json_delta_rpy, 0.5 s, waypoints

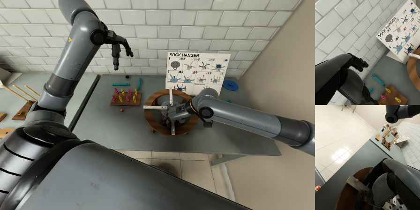R 372 34 938, -2 4 -100, -32 95 4, 11, tips 17 31 123, 25 59 125, 6 59 124, -13 42 56. L 499 338 1158, 1 0 -100, -100 1 -1, 96, tips 17 13 122, 29 -106 123, 6 -107 125, -13 -40 67. Base. Camera 119 25 1445, 55 20 -81, 35 -94 0

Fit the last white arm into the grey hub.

{"right": {"position": {"x": 0.7, "y": 0.6, "z": -12.7}, "rotation": {"roll": 0.0, "pitch": 0.0, "yaw": -0.1}, "grip": 0.00, "thumb": {"thumb_x": 1.0, "thumb_y": 9.7, "thumb_z": -3.0}, "index": {"index_x": -0.1, "index_y": -4.7, "index_z": -1.2}, "middle": {"middle_x": 0.0, "middle_y": -4.6, "middle_z": -1.6}, "ring": {"ring_x": 0.1, "ring_y": 0.0, "ring_z": -0.1}}, "left": {"position": {"x": -0.2, "y": 0.0, "z": 0.1}, "thumb": {"thumb_x": 0.0, "thumb_y": -0.4, "thumb_z": 0.1}, "index": {"index_x": 0.0, "index_y": 0.1, "index_z": 0.0}, "middle": {"middle_x": 0.0, "middle_y": 0.1, "middle_z": 0.0}, "ring": {"ring_x": 0.1, "ring_y": -0.1, "ring_z": 0.4}}}
